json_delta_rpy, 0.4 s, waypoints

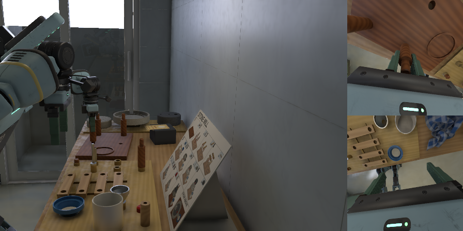R 371 -317 1078, -1 -1 -100, 1 -100 1, 110. L 382 356 895, 1 0 -100, 24 -97 0, 29. Base. Camera 560 -1230 1358, 13 96 -24, 99 -12 3

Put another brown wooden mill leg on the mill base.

{"right": {"position": {"x": 0.2, "y": 0.9, "z": 0.3}, "rotation": {"roll": 0.4, "pitch": -0.5, "yaw": -0.4}}, "left": {"position": {"x": 0.2, "y": 0.0, "z": -10.3}, "grip": 0.01}, "base": {"forward": 0.7, "left": 0.7, "turn_left": 0.0}}
